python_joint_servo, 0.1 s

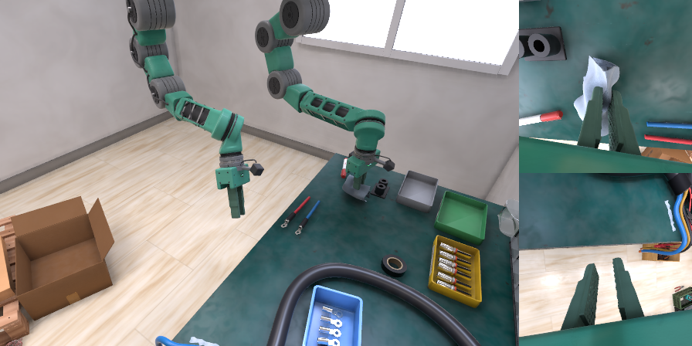R joints -38 -31 66 64 144 84 -56, 444 59 883, 48 14 -86, 84 -34 41, 22. L joints 38 -59 71 81 135 114 -35, 228 450 831, -8 10 -99, 64 -76 -13, 10. Torso joints 342. Base. Camera 1031 106 1439, -82 1 -57, -1 100 3
right.servo_j([-0.671, -0.535, 1.144, 1.112, 2.522, 1.460, -0.985])
right.gripper.move(0.022)
left.servo_j([0.656, -1.022, 1.237, 1.406, 2.362, 1.985, -0.615])
left.gripper.move(0.010)
torso.move(0.342)
base.move(0.000, 0.000, 0.000)

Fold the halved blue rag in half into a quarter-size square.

left.servo_j([0.681, -1.024, 1.312, 1.404, 2.301, 2.091, -0.706])
left.gripper.move(0.007)
